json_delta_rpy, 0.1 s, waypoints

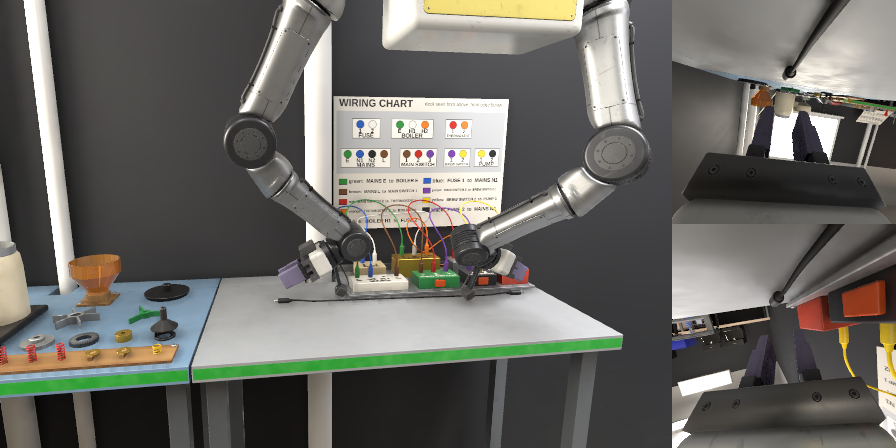R 148 -211 63, 27 -84 -47, 95 30 1, 26. L 181 339 64, 4 88 -47, -100 4 0, 26. Base. Camera -770 379 368, 97 -16 -19, -16 -99 0

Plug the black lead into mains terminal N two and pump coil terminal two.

{"right": {"position": {"x": 3.0, "y": -0.8, "z": -28.3}, "rotation": {"roll": 0.1, "pitch": 0.0, "yaw": 0.0}, "grip": 0.24}, "left": {"position": {"x": -0.9, "y": 0.0, "z": -0.4}, "rotation": {"roll": -0.1, "pitch": 0.0, "yaw": 0.0}}, "base": {"forward": 0.0, "left": 0.2, "turn_left": 0.0}}
